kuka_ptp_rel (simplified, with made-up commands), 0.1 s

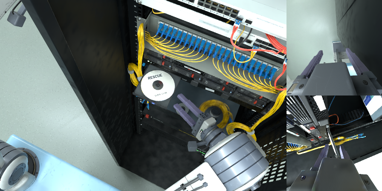R joints 32 44 121 83 79 -54, 699 -165 391, 46 86 -22, -42 -1 -91, 38. L joints 0 5 84 0 91 0, 636 185 629, 0 0 -100, 0 -100 0, 80. Torso joints 917. Camera 348 -198 1219, 35 17 -92, 44 -90 0

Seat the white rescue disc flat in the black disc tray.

R: PTP_REL {A1 -0.22, A2 -1.69, A3 1.13, A4 0.56, A5 -0.92, A6 4.41}
R: GRIP(31.8)
